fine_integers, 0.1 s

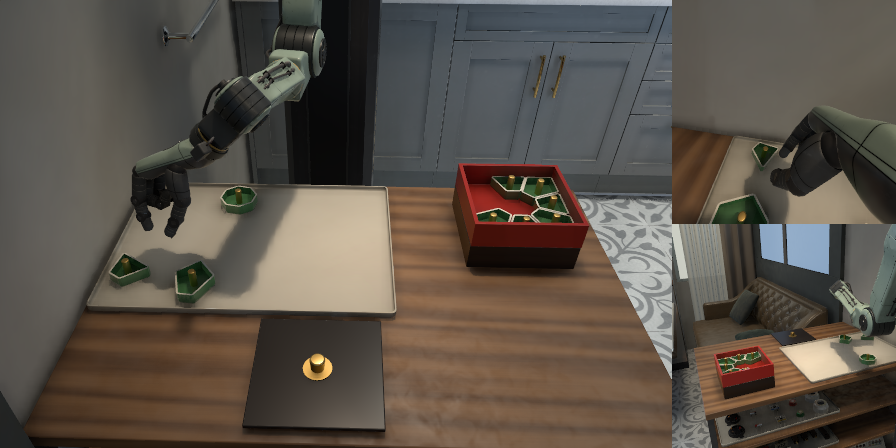R 638 -176 104, 29 -12 -95, -20 -98 6, 11, tips 20 35 149, 21 77 151, 8 53 89, -13 48 79. Camera 1348 238 707, -78 -12 -62, -15 99 0
63806,-17626,10361,29995,-2846,4707,1101,1956,3488,14894,2077,7737,15062,779,5261,8926,-1331,4843,7927

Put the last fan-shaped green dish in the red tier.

65065,-20767,9657,29380,-5133,4697,1122,1964,3462,14900,2066,7750,15060,819,5279,8913,-1330,4798,7929
